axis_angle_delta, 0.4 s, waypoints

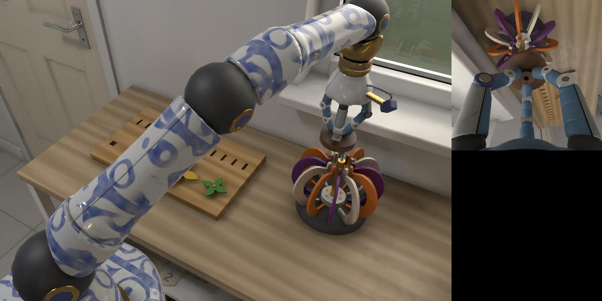R 608 -234 249, 0 1 -100, -62 78 1, 19, tips 0 -18 146, 16 9 146, -14 9 146. Base. Camera -85 -388 816, 62 39 -68, 52 -86 -2

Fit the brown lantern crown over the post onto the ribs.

position: 0.5 -2.0 -1.2; rotation: -0.25 0.02 -0.97 2.3; gripper: 0.5; thumb: 0.0 1.6 -0.7; index: -2.0 -1.1 -1.1; middle: 1.9 -1.1 -1.2
base: 0.0 0.0 0.0
